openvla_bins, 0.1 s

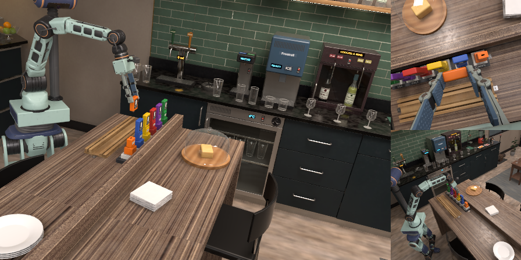R -296 -158 1729, 22 93 29, -27 34 -90, 49. Base. Camera 842, 12 -91 -39

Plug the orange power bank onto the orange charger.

129 136 112 129 128 127 73 128 128 128
